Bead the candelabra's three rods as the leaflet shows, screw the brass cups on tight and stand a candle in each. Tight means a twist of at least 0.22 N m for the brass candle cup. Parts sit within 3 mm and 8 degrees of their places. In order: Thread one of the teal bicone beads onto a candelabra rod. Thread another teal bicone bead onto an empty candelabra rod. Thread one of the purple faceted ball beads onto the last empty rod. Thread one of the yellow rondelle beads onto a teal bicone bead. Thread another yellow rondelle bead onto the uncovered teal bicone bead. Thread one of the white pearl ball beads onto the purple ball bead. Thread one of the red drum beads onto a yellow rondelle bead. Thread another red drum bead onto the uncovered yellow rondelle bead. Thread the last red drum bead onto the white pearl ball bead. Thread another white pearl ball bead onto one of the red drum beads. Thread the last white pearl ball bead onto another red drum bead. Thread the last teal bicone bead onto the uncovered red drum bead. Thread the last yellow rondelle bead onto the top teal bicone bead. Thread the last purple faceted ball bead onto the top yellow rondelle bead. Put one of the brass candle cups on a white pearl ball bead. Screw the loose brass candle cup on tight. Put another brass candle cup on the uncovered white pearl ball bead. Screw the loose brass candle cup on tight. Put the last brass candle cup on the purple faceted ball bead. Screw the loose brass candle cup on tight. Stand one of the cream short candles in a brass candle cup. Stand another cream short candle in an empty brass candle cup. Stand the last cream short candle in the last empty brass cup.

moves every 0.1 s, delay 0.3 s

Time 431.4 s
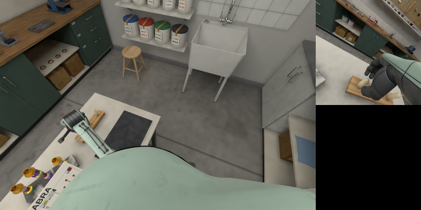C557 R380699333500600500416500555034t519529649i531583650m508583650r487548580e470663265

hold
Rt500502500i500498500m500499500
Rt500505500i500495500m500496500
Ri500495500m500496500
Rt500504500i500495500m500495500
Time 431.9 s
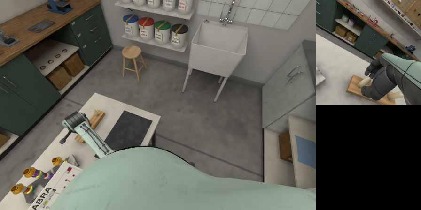C557 R380701333500600500416500555034t519529649i531583650m508583650r487548580e470663264

Rt500504500i500495500m500495500
Rt500504500i500495500m500495500
Rt500504500i500494500m500495500
Rt500504500i500494500m500495500
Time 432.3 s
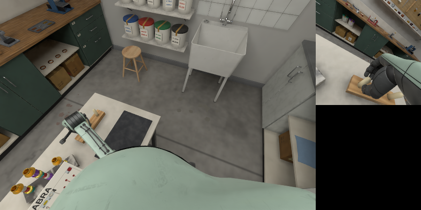C557 R380701333500600500416500555024t520534649i531577650m508578650r487548580e470663264

Rt500504500i500494500m500495500
Rt500501500i500498500m500499500
Rt500504499i499498499m500499499r500500498
Rr500500496
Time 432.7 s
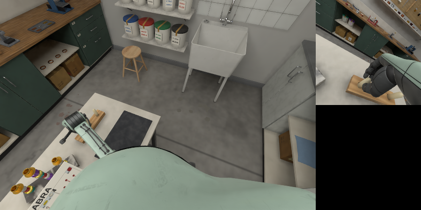C557 R380701333500600500416500555014t520538649i531571650m508572650r487548580e470663264

Rt500506498i499496499m500497499
Rr500500497
Rr500501497
hold
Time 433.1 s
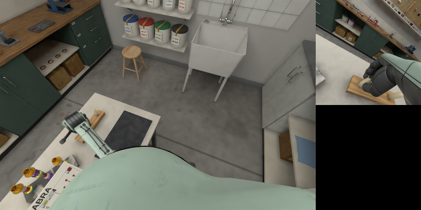C557 R380701333500600500416500555012t519539649i531570650m508571650r487548577e470663264

hold
R500493500t501506499r500500499
R500485500
R500480500r500500499
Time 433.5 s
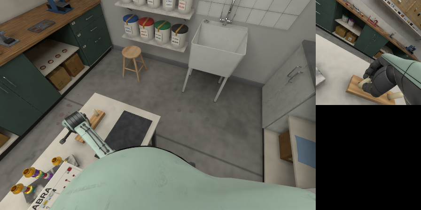C557 R380701333500600500416500555012t519539649i531569651m508571650r487549574e470663264

R499479499
R494480496
R488480491
R481480485499501500500
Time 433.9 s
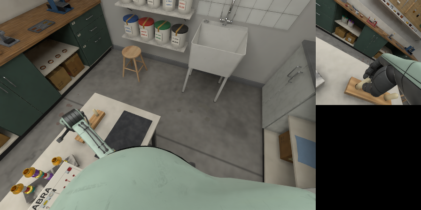C557 R380695333500600500416500555012t519539649i531569651m508571650r487549573e470663265

R474478479
R470478473
R469478469500501500500
R469479467500501501500
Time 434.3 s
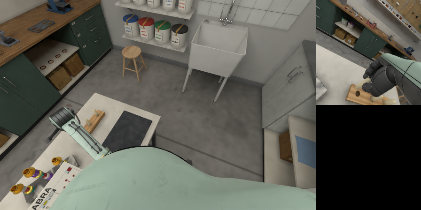C557 R373686328499600500417500556012t519539649i531569651m508571650r487549573e465661266

R469479465
R471481463
R472482462500501500500
R474484460
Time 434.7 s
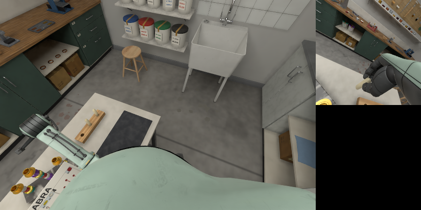C557 R359676314499600500418499557012t519539649i531569651m508571650r487549573e456658264

R476485458499501501500
R479487456499501501500
R481487455500501500500
R485489454500501499500
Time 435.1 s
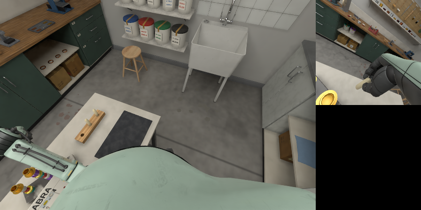C557 R347668296499600500418499558012t519539649i531569651m508571650r487549573e447654259

R489491454500502500500
R493495458
R497497463500501499500
R500499470
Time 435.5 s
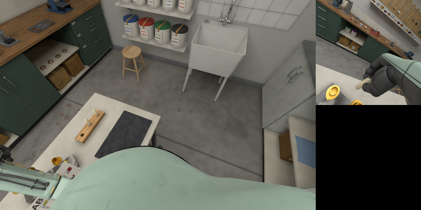C557 R339663276499600500420499560012t519539649i531569651m508571650r487549573e440651251

R502501477499501499500
R502503485
R502503492
R501502496
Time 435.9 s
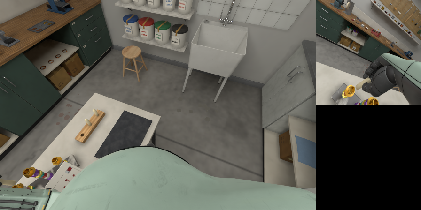C557 R338662261499600500421499561012t519539649i531569651m508571650r487549573e438651243

R501500499
hold
hold
R500500500
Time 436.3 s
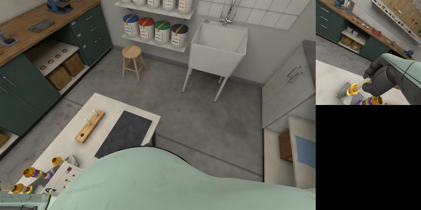C557 R339663257500600499421500562012t519539649i531569651m508571650r487549573e439651241

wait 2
R500503500
R499507501
R499507501
R500505500501500500500
R501504500
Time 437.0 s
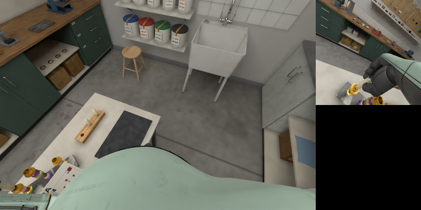C557 R339664257500600499421500562012t519539649i531569651m508571650r487549573e439651241

R500504500
R500502500
hold
Rt502506499r500501499
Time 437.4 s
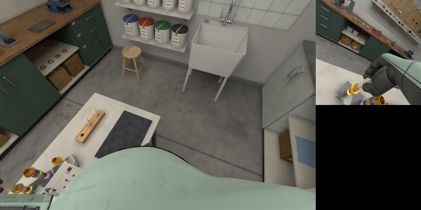C557 R339667257500600500421500562012t519539649i531569651m508571650r487549573e440652241

hold
hold
hold
Rt501505499
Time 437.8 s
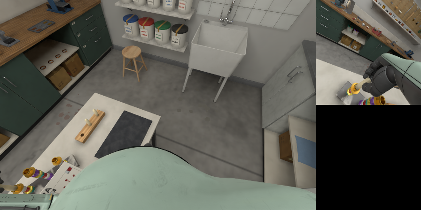C557 R339667257500600500421500562012t520539649i531569651m508571650r487550572e440652241

Rr500499501
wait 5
R500505500
R500509500
R500509500
R500507500
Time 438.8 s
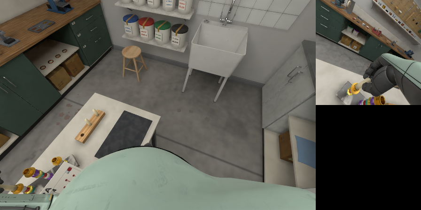C557 R339667257500600500421500562012t520539649i531569651m508571650r487549573e440652241

hold
hold
hold
hold
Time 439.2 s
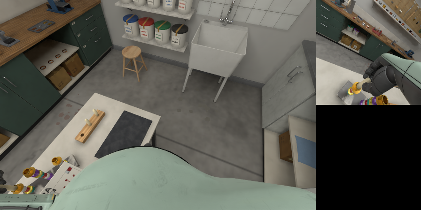C557 R339671257500600500421500562012t520539649i531569651m508571650r487549573e442653241

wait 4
R500501500
hold
Rt500505499i500497499
Rt500502500i500499500m500499500
Rt500499500i499500500m500501500
Ri500501500
Rt500499500i500501500m500501500
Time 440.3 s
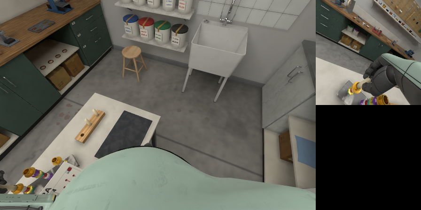C557 R339671257500600500421500562012t520539649i531569651m508571650r487549573e442653241

Rt500499500i500501500m500501500
Rt500498500i500502500m500502500
Rt500495500i500506500m500506500r500500501
Rt500493499i500510499m500508500r500499504
Ri500509499m500507500r500499505
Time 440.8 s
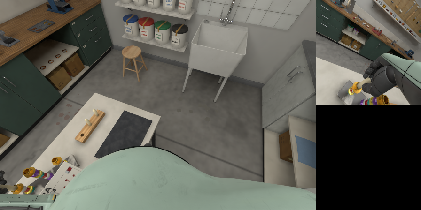C557 R339671257500600500421500562016t520537649i531571651m509572650r487549573e442653241

Rt500498500r500500505
Rr500500503
hold
hold
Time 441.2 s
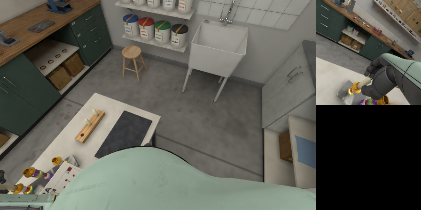C557 R339671257500600500421500562031t520530649i531581650m509581650r487548577e442653241

R500492500
R500484500t500499500m500501500
R500478500i500501500
R501476501
R502480502
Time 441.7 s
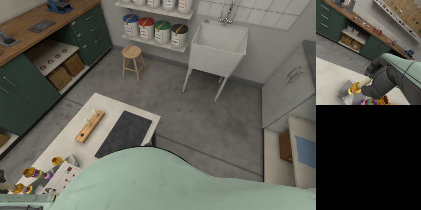C557 R339670257500600500421500562032t520530649i531582650m509581650r487548579e441653241

R503486505500499500500
R507492513500497500500
R512497522500495499500
R517502532500493499500
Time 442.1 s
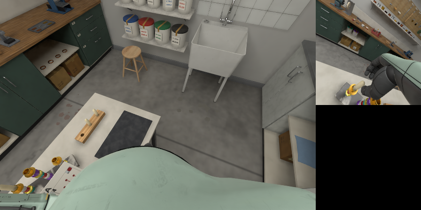C557 R339660258500600500421500562034t519530649i531583650m509582650r487548579e438651241

R521505538500492500500
R524509542499493500500
R525510544499493500500
R524511545500493500500
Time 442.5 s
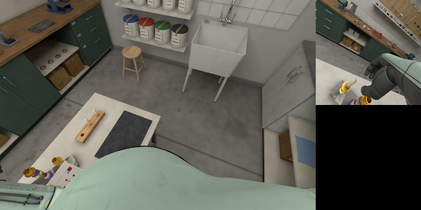C557 R344659267500600500417500555034t519530649i531583650m509582650r487548579e441652247

R524513545500493500500
R525514545500493500500
R525513545501493500500
R525514544501493500500
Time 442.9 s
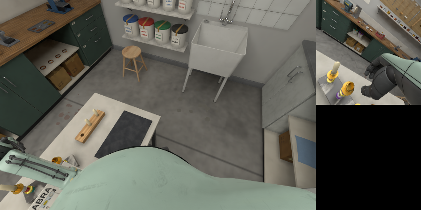C557 R355663286500600500411500545034t519530649i531583650m509582650r487548579e450657256

R525515544500493500500
R524515544500494500500
R524515544500494500500
R524515544500493500500
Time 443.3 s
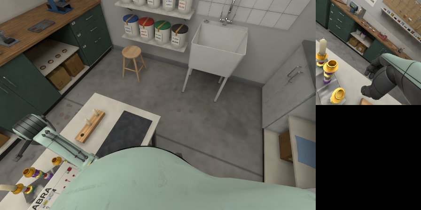C557 R367670309500600500406500533034t519530649i531583650m509582650r487548579e459659265

R524516544500493500500
R524517543501493500500
R524517542501493500500
R521515538500494500500
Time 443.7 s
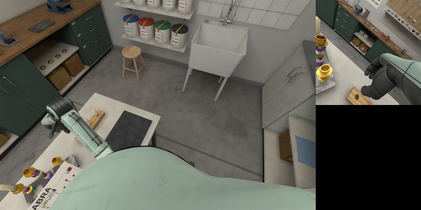C557 R377676326500600500403500524034t519530649i531583650m509582650r487548579e463658272

R518514532500494500500
R514512526501494500500
R511511520501496500500
R507508513501497500500
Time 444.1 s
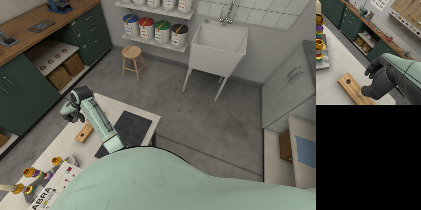C557 R387684344500600499401500514034t519530649i531583650m509582650r487548579e466656281

R504506506500498500500
R502503502
R501501501
hold
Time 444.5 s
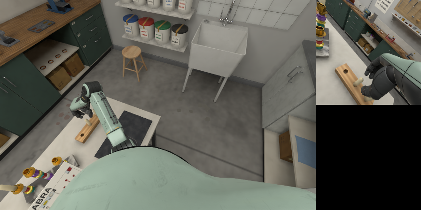C557 R392688354500600500400500506034t519530649i531583650m509582650r487548579e467653287

hold
hold
R494502496
R488506493
R489511494
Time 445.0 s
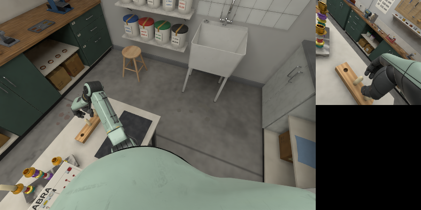C557 R392689354500600500400500506034t519530649i531583650m509582650r487548579e467653287

R492516496
R496520498
R500520499
R501515499
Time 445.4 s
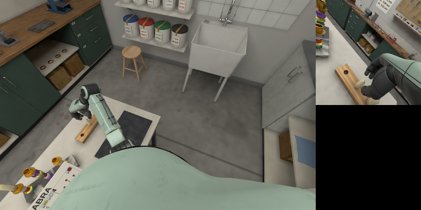C557 R388694352500600500400500506034t519530649i531583650m509582650r487548579e466653286

R500510500
hold
R500501500
Rt500504500i500498500m500498500
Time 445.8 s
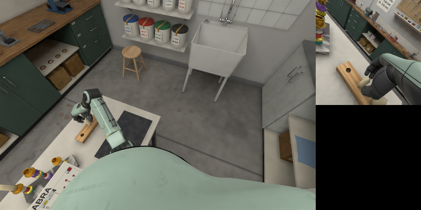C557 R388701352500600500400500506034t519530649i531583650m509582650r487548579e466654285

Rt500507500i500495500m500494500
hold
Rt500506500i500495500m500494500
Rt500505500i500495500m500494500
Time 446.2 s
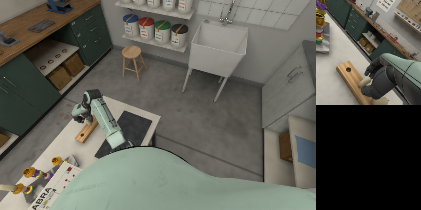C557 R388701352500600500400500506030t520532649i531581650m509581650r487548579e467654285

Rt500506500i500495500m500494500
Rt500506500i500495500m500494500
Rt500501499i500495500m500499499
Rt500504499i500499500m499498499
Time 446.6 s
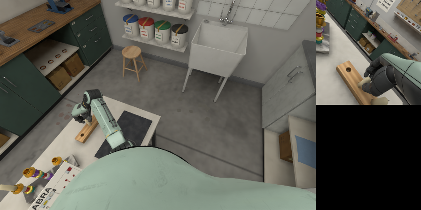C557 R388701352500600500400500506016t520539649i531575650m509573650r487548579e467654285

Rt500508498i499499499m499496498r500500499
Rr500500497
Rt500506498i499498499r500500496
hold
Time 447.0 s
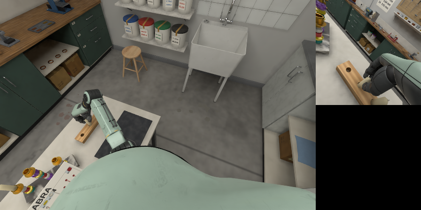C557 R388701352500600500400500506013t520540649i531572650m508572650r487548579e467654285

Rr500501497
hold
R500499500
R500492500
